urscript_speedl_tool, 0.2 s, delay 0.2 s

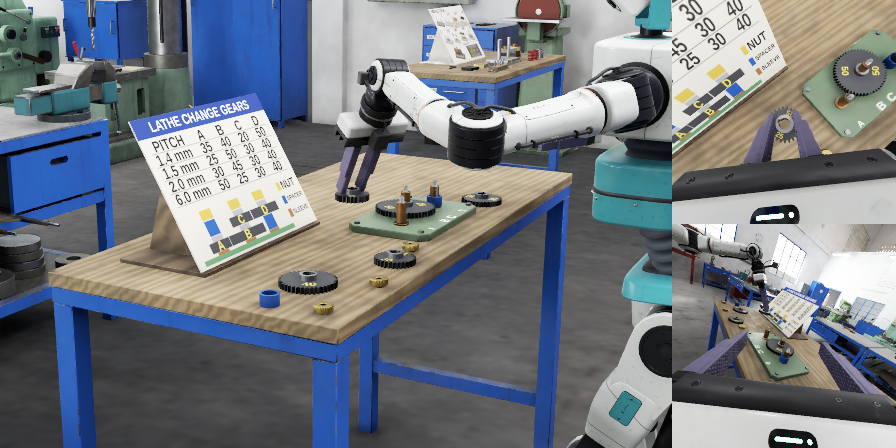R 422 405 2276, -90 7 -44, -44 -22 87, 128. L 33 456 1980, -25 87 43, 87 0 50, 31. Base. Camera 1441, 0 26 97, 100 0 0

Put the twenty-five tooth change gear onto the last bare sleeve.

speedl(in_tool([0.000, 0.000, 0.000, 0.00, 0.00, 0.00]), a=5) # right
rq_move(0) # right
speedl(in_tool([0.071, 0.157, 0.024, -0.37, 0.00, 0.62]), a=5) # left
rq_move(255) # left
set_base([0.000, 0.000, 0.00])
